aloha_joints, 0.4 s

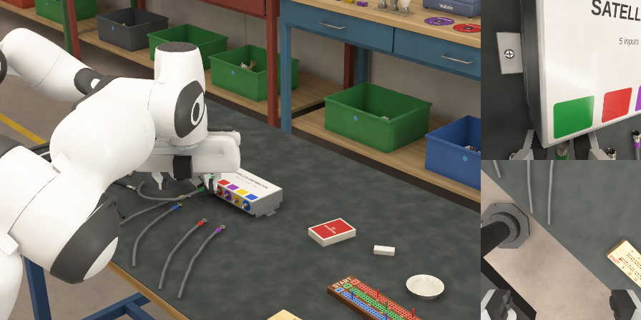R joints 127 -34 -87 108 -33 70 -188, 586 -97 269, 5 10 -99, 84 -54 -1, 80. L joints -16 42 24 96 15 28 2, 795 283 37, 29 -37 -88, 19 -88 44, 21. Camera 48 -1336 968, 42 80 -44, 88 -48 -3
[-0.287, 0.727, 0.412, 1.678, 0.257, 0.484, 0.034, 0.26, 2.210, -0.586, -1.518, 1.889, -0.579, 1.225, -3.287, 1.00]

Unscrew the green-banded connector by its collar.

[-0.011, 0.695, 0.127, 1.621, -0.003, 0.586, 0.297, 0.26, 2.215, -0.586, -1.521, 1.887, -0.579, 1.225, -3.285, 1.00]
